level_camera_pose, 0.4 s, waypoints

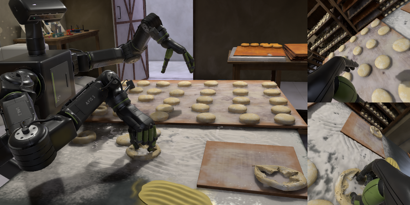R -49 419 863, 0 100 0, 89 0 -46, 17, tips 16 23 123, 16 67 124, 7 44 71, -10 40 63, -21 39 57. L 87 273 1278, 0 100 0, -99 0 11, 96, tips 15 12 123, 21 -106 124, 4 -106 125, -13 -107 122, -28 -104 102. Base. Camera 439, -1 31 95, 100 4 0
R488605466500600500589500454017t500500500i500500500m500500500r500500500l500500500 L522568570500600500401500511096t500500500i500500500m500500500r500500500l500500500 B500500500

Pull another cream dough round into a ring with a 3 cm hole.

R488603465500600500589500454012t499504501i499498501m500500503r500500503l500500503 L522568569
